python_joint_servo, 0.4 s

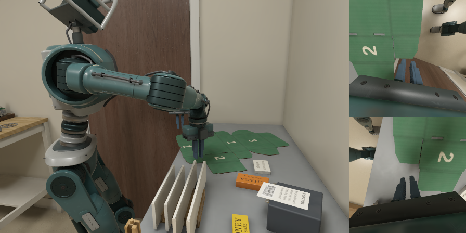R joints 82 40 -102 102 80 -75 -41, 443 -164 55, 0 0 -100, 97 25 0, 12. L joints 53 45 -64 101 65 -92 -57, 451 222 51, 0 -1 -100, -96 27 0, 12. Torso joints 449. Base. Camera 219 -963 434, 16 95 -26, 98 -18 -4
right.servo_j([1.431, 0.697, -1.778, 1.776, 1.397, -1.307, -0.708])
right.gripper.move(0.012)
left.servo_j([0.928, 0.792, -1.114, 1.757, 1.141, -1.614, -0.988])
left.gripper.move(0.012)
torso.move(0.449)
base.move(0.000, 0.000, 0.000)

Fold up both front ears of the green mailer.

right.servo_j([1.431, 0.693, -1.779, 1.771, 1.397, -1.309, -0.709])
left.servo_j([0.925, 0.837, -1.098, 1.750, 1.160, -1.605, -1.037])
